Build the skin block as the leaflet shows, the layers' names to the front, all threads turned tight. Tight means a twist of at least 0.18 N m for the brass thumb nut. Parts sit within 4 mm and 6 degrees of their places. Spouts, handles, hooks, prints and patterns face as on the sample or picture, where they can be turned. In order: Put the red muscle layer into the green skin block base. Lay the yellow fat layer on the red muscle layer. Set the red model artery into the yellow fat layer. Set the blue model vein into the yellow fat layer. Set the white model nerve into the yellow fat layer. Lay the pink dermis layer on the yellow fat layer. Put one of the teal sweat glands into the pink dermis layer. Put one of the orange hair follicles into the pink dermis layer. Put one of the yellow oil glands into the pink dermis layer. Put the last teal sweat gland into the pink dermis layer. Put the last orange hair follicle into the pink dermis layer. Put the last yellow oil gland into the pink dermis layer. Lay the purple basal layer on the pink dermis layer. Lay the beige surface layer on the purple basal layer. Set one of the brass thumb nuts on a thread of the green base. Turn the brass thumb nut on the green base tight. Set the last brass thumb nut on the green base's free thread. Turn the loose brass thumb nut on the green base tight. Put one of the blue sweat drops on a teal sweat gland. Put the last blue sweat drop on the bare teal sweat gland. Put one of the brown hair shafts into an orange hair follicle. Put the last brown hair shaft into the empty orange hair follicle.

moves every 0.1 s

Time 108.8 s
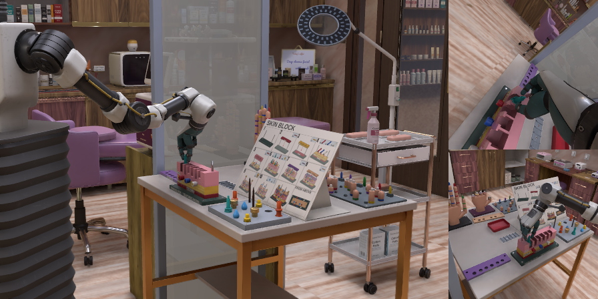C511 R464616805500600500446500584011t515529624i515566625m507543570r490541561l478540555e425568729

R499483499r500500502l500500502
R499473499t500499500i500501500m499500502r500500502
R500468498500501500500m499500502r500500502
R504474494500504500500r500500502l501500502
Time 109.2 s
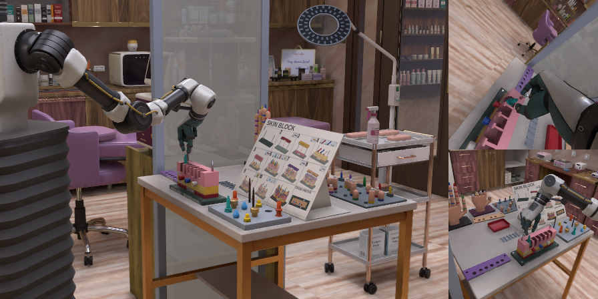C511 R465606805500600501447499585012t515528624i515566625m506543573r490541563l478540557e426568728

R510486489500507500500m500500501r500500502
R519497481500511500500r500500502
R527502475500516500500l500500501
R532506470500519500500
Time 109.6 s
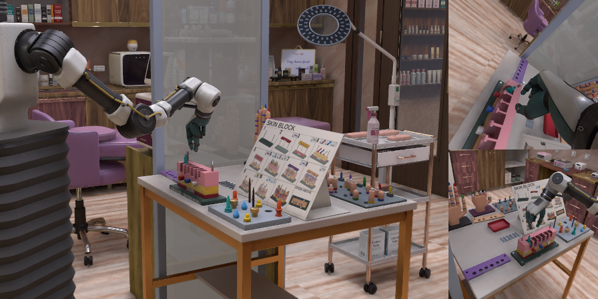C511 R472605798500600501460500592012t515528624i515567625m506543574r490541565l478540559e430570721

R534506469500520500500
R534506469500520500500l501499501
R534506469500520500500
R533506469500520500500
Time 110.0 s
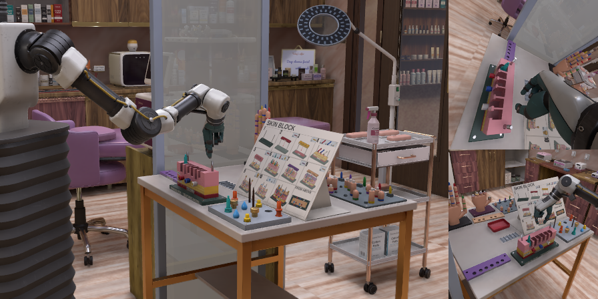C511 R488609784500600500490500600012t515528624i515567625m506543574r490541566l479539560e435571707

R533506468500520499500
R532506468500520499500
R532506466500520500500
R530505466500520500500
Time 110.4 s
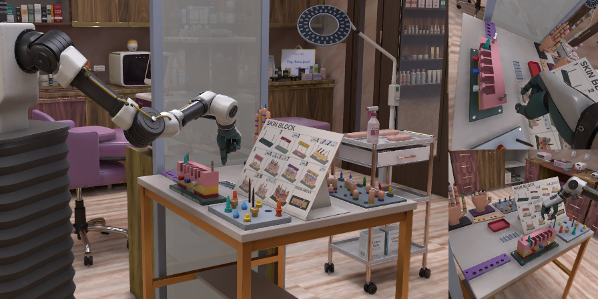C511 R501612771500600500518500598012t515528624i515567625m506543574r490541566l479539560e439570695

R529506465499520500500
R529506464499520499500
R528506463500520499500
R527506463500520499500
